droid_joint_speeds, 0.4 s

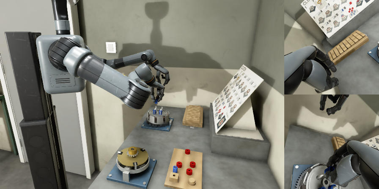R joints 52 32 -71 110 26 -73 65, 522 74 152, 1 1 -100, 92 40 1, 8, tips 17 35 123, 25 59 124, 6 59 124, -13 42 57. L joints 29 54 -23 104 60 -68 4, 625 254 204, 0 1 -100, -86 51 0, 13, tips 17 -32 124, 25 -62 124, 6 -61 124, -13 -40 66. Torso joints 714. Base. Camera 193 -963 524, 22 93 -30, 97 -23 -1

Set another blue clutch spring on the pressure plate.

[-0.11, 0.01, -0.04, -0.02, -0.16, 0.13, 0.05, 1.00, 0.000, 0.000, 0.000, 0.000, 0.000, 0.000, 0.000, 0.000, 0.000, 0.000, 0.000, 0.000, 0.00, 0.00, 0.00, 0.00, -0.01, 0.00, 0.01, 0.87, 0.000, 0.000, 0.000, 0.000, 0.000, 0.000, 0.000, 0.000, 0.000, 0.000, 0.000, 0.000, 0.000, 0.000, 0.000, 0.000]
